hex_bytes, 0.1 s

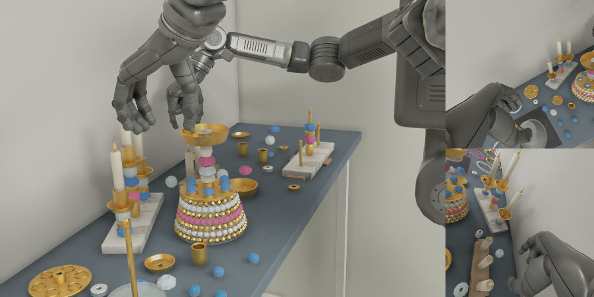R -113 358 1301, 1 100 0, -85 1 -52, 31, tips 15 15 124, 15 78 126, 6 44 74, -10 40 66, -21 39 59. L -84 183 677, 8 98 18, 91 0 -41, 47, tips 15 -16 124, 21 -78 126, 4 -78 125, -12 -78 122, -27 -80 109. Base. Camera 518, -2 32 95, 100 5 0

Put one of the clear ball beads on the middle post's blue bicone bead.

8278A58FD7FF7E87FFAE980080080080080080080080080080080080080080080080080080080080080080E800800800800800800800800800800800800800800800800800800
